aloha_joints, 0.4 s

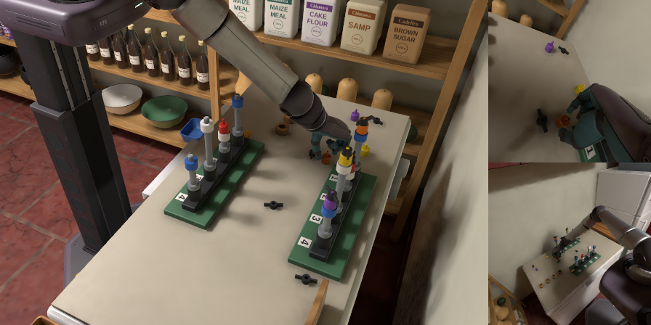R joints 16 89 37 66 0 12 -73, 653 149 43, 1 2 -100, 60 80 3, 17, tips 15 24 124, 15 69 125, 7 43 75, -10 40 66, -22 39 59. Torso joints 931. Base. Camera 870 -681 739, -36 66 -66, 88 48 0
[0.282, 1.555, 0.638, 1.147, 0.002, 0.212, -1.271, 0.18, 0.015, 0.024, 0.124, 0.015, 0.069, 0.125, 0.007, 0.043, 0.075, -0.010, 0.040, 0.066, -0.022, 0.039, 0.059, 0.931, 0.000, 0.000, 0.000]

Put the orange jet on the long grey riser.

[0.281, 1.579, 0.643, 1.126, -0.003, 0.211, -1.280, 0.07, 0.015, 0.032, 0.124, 0.015, 0.064, 0.125, 0.007, 0.043, 0.075, -0.010, 0.041, 0.066, -0.021, 0.039, 0.060, 0.931, 0.000, 0.000, 0.000]
